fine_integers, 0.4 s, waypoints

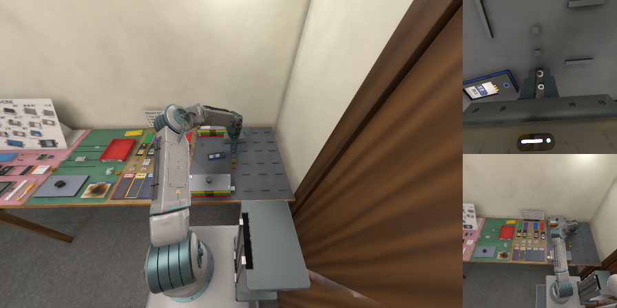R -105 -586 24, 1 0 -100, -100 0 -1, 11. Base. Head -91 47. Camera -79 70 703, -1 -68 -74, -100 2 0
-10504,-58573,2402,-22173,22208,-59,1110,0,0,0,-15914,8272

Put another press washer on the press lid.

-9402,-53595,9402,-22186,22209,-141,908,-41,-1,7,-15896,8271
